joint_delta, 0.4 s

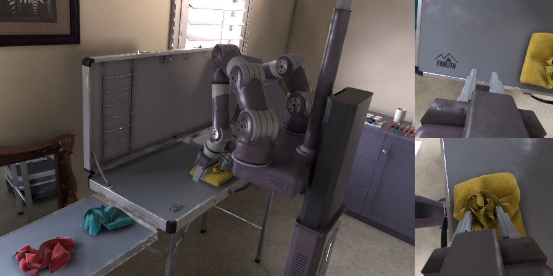R joints 17 38 65 65 59 43 -159, 383 -153 833, 0 61 -79, 100 -4 -3, 51. L joints -31 40 25 130 18 -34 14, 326 76 886, 33 1 -94, 0 -100 -1, 30. Torso joints 789. Base. Camera -388 1158 1580, 50 -78 -37, -81 -58 11

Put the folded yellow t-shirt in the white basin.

R515461498529475494510501 L500500500500500499500500 B500500500
